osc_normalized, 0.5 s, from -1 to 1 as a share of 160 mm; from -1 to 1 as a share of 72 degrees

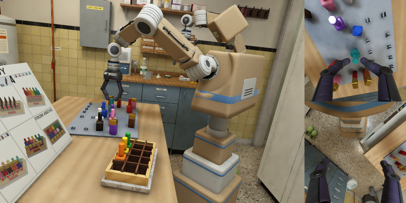R 279 50 1140, 0 0 -100, 0 100 0, 126, tips 0 -74 146, 0 74 147. L 367 491 947, 0 0 -100, 85 53 0, 26, tips 0 22 146, 0 -21 146. Base. Camera -418 1071 1223, 64 -72 -27, -73 -68 10

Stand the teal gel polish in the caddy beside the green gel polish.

[0.000, 0.000, 0.000, 0.000, 0.000, 0.000, -1.00, 0.000, 0.000, 0.000, 0.000, 0.000, 0.000, 0.001, 0.002, -0.008, 0.004, -0.002, 0.000, 0.72, 0.000, -0.025, 0.000, 0.000, 0.026, 0.000, 0.000, 0.000, 0.000]
